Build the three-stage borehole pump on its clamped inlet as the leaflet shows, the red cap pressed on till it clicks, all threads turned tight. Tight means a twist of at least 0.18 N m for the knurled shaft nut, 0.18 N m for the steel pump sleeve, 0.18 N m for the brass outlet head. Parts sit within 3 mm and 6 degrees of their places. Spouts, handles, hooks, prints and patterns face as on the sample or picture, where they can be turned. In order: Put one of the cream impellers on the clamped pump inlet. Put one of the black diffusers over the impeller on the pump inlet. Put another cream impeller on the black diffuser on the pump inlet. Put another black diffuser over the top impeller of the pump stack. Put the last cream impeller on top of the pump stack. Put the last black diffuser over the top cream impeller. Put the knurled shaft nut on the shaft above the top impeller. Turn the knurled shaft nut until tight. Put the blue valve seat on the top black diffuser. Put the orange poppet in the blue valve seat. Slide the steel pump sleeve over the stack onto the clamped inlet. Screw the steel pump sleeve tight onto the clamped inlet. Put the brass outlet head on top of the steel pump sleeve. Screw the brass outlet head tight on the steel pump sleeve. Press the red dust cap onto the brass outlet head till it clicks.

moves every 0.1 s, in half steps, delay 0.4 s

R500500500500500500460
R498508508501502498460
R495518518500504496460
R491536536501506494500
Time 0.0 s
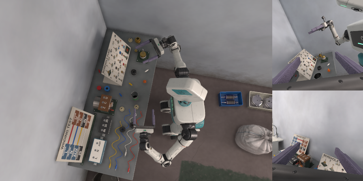C574 R489863424409507460460506591128e567929471 L497891326499507600598521499128e538944232

R484556556501510491500
R481570570502514489460
R480578576503516486460
R479580578502516485468
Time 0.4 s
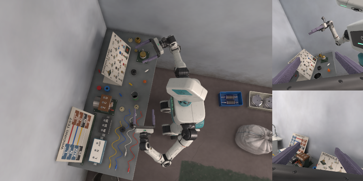C574 R488866426408509461462507592124e567930471 L497891325499507600598521499128e538944232

R479578578502516485500
R480580579503516486500
R481580577503516486500
R480578576502516485500
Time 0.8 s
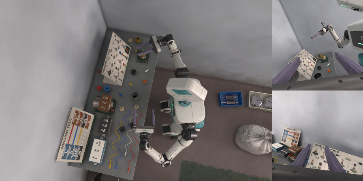C574 R484882442406518471472508596043e570940466 L497891325499507600598521499128e538944232

R479578578502516485500
R480578579503516486500
R483578578503516488500
R483578578503516488500
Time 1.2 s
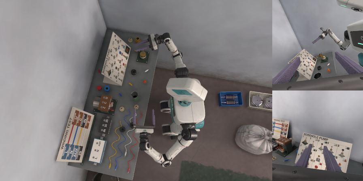C574 R480900459406528482484509598042e574947461 L497891326499507600598521499128e538944232

R481578577502516485500
R481578577502518485500
R481578577503518486500
R483578578503516486500
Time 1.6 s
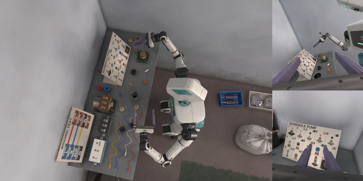C574 R475917476408538493496509600042e578950458 L497891325499507600598521499128e538944232

R483576578503516488500
R483576578503516488500
R483576578503516488500
R482572575503516488500
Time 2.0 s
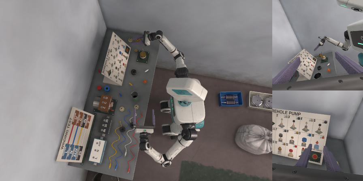C574 R471935493412548505509506599042e579950458 L497891325499507600598521499128e538944232

R483568571503516488500
R488554558503512490500
R492538539501508494500
R495520520502506497500
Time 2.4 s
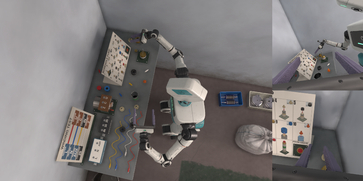C574 R467952510419556515521503598042e577948460 L497891326499507600598521499128e538944232

R498504508
R499498502
hold
hold
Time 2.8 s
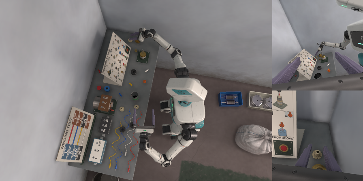C574 R464963521424562522528501596042e572945462 L497891326499507600598521499128e538944232

R497504501498502499500
R495510501498506496500
R491520504496508491500
R488530505497510489500
R491534504496510491500
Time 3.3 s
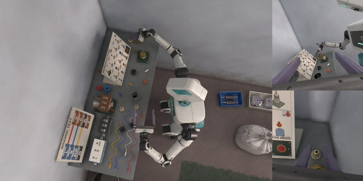C574 R464964522425562523529500596042e572945463 L497891326499507600598521499128e538944232

R495532501499506495500
R497522501499502497500
R500516500
R500508500
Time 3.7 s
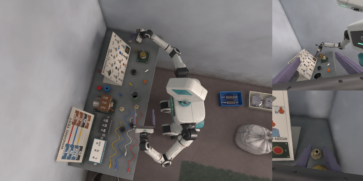C574 R462969523431567526536500593042e569943463 L497891326499507600598521499128e538944232

hold
R500502500
hold
R500500500500500500473
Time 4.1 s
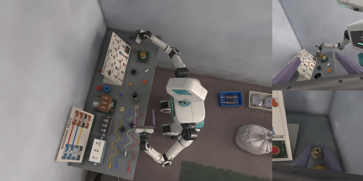C574 R462973523432568527537500593042e568944463 L497891326499507600598521499128e538944232

hold
R500500500
hold
hold
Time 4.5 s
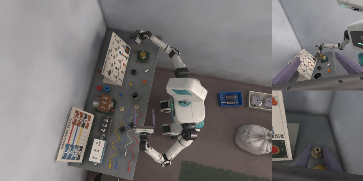C574 R462974523432568527537500593042e568944463 L497891326499507600598521499128e538944232

R500502500500500500495
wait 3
R500500500
R500492500
R501480498
R503458495
R507440488500496500500
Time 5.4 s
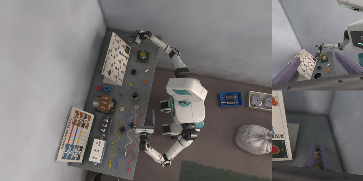C574 R462974523432568527537500593017e568944463 L497891325499507600598521499128e538944232

R516424477500492500500
R522414466500488500500e513486510
R525410461500486500500
R525410457498486499500
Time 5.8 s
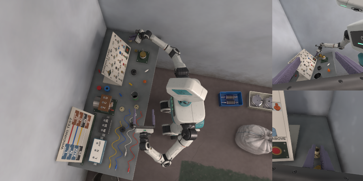C574 R462969522432568527537500593017e568943464 L497891326499507600598521499128e538944232

R528408456498486499500
R529408454500484500500
R529418454500484500500
R530432452498484499500
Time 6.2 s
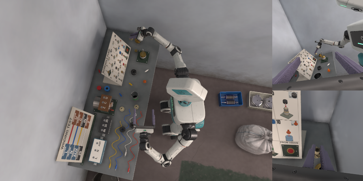C574 R466951516430568522530500595017e571939466 L497891326499507600598521499128e538944232

R534456448498484499500
R536482445500486500500
R536502445500486500500
R534510448498486499500
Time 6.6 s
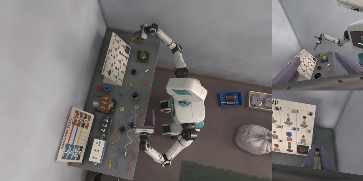C574 R473931506428568514519500598017e572934469 L497891325499507600598521499128e538944232

R527510460498490499500
R518506473498494499500
R507504488
R502502497500498500500
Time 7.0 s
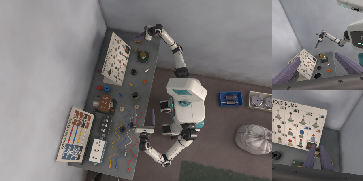C574 R481926494427568507509499600017e574937468 L497891326499507600598521499128e538944232

hold
hold
R505500491
R511502481
